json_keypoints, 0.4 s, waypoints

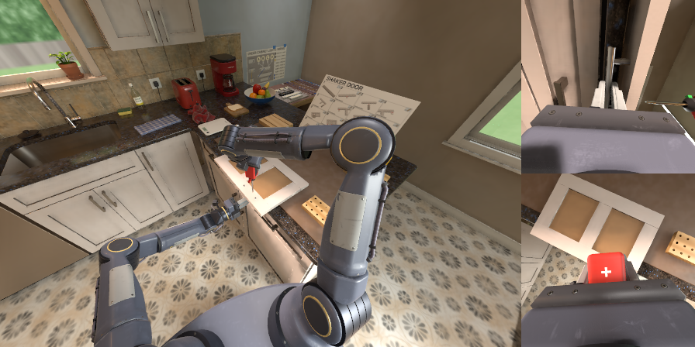R 547 -168 1129, 39 -35 -85, -67 -74 0, 42. L 563 -146 894, 29 -96 1, 0 1 100, 11. Base. Head -19 45. Camera 52 -28 1596, 67 -24 -71, -33 -94 0
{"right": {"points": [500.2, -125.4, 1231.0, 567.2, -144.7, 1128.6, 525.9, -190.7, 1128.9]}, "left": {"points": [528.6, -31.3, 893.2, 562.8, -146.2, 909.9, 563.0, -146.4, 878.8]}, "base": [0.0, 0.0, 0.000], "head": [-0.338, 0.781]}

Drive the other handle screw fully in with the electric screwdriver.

{"right": {"points": [478.0, -130.9, 1231.0, 542.2, -155.0, 1129.1, 507.3, -193.2, 1129.3]}, "left": {"points": [528.4, -30.7, 893.9, 562.8, -145.5, 906.0, 562.9, -145.8, 886.0]}, "base": [0.0, -0.3, 0.001], "head": [-0.335, 0.781]}
